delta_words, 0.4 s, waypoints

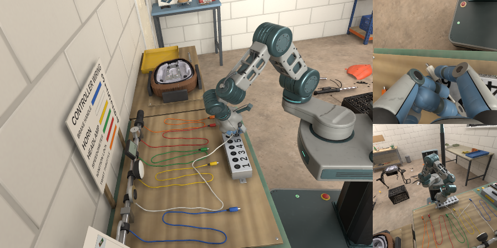R 127 730 891, 36 84 40, -56 54 -63, 0, tips 0 18 133, 12 0 158, 0 -20 97, -15 0 160. Base. Camera 790, -7 60 80, 99 12 0

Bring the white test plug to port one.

R down 7 away 1 tipaway 0t500507494i496500497m500496501r510500494
